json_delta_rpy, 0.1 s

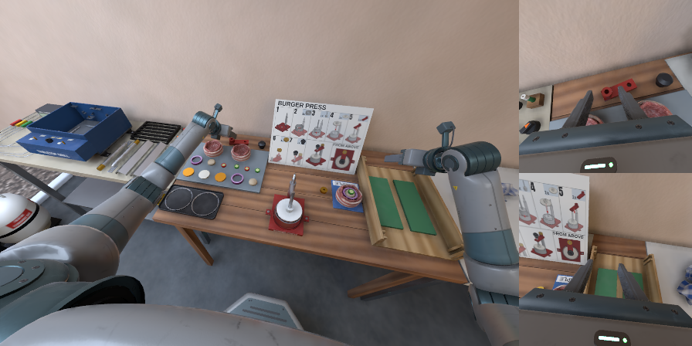R 692 -395 192, 71 0 -71, -1 -100 0, 60. L 856 327 75, 68 -6 -73, -10 -99 -1, 60. Base. Camera 132 15 666, 64 13 -76, 20 -98 0

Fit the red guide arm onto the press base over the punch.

{"left": {"position": {"x": 4.2, "y": -0.8, "z": -8.0}, "rotation": {"roll": -0.2, "pitch": -0.3, "yaw": 0.0}}}
